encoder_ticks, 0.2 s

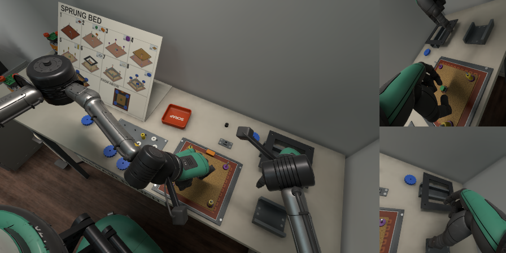R joints 94 63 -81 107 60 -75 58, 561 -267 106, 0 1 -100, 98 -19 0, 59, tips 15 -3 124, 15 97 125, 6 43 74, -10 40 66, -21 39 60. L joints 92 14 -89 111 48 -83 79, 419 -120 63, 2 -2 -100, -94 34 -3, 12, tips 17 -28 106, 17 -66 107, 7 -43 74, -10 -41 65, -21 -39 60. Torso joints 252. Base. Camera 257 -211 603, 45 34 -83, 65 -76 4
3115,2767,1123,3269,2733,1194,2705,59,15,-3,124,15,97,125,6,43,74,-10,40,66,-21,39,60,3099,2206,1036,3312,2599,1108,2948,12,17,-28,106,17,-66,107,7,-43,74,-10,-41,65,-21,-39,60,252,0,0,2048

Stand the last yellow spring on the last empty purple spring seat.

3115,2767,1122,3269,2733,1194,2705,59,15,-3,125,15,98,125,6,43,74,-10,40,66,-21,40,59,3091,2330,1048,3382,2634,1197,2809,12,17,-28,106,17,-66,108,7,-43,73,-10,-41,65,-21,-39,60,252,0,0,2048
